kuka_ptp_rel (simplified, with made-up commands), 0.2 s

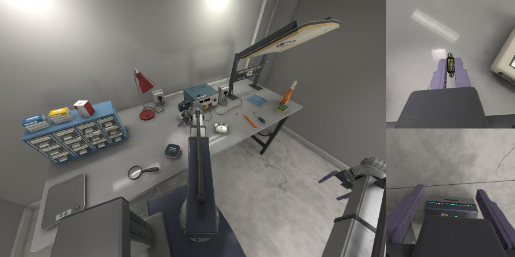R joints -18 148 184 0 -90 18, 747 53 890, 0 0 -100, 0 -100 0, 80. L joints 69 59 80 -33 -78 72, 145 767 931, -41 39 -82, 68 73 0, 11. Torso joints 639. Camera -11 77 1592, 25 66 -71, 93 -36 0

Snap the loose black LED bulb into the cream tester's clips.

L: PTP_REL {A1 0.39, A2 -3.3, A3 -3.5, A4 1.18, A5 4.68, A6 -7.38}
L: GRIP(0.0)
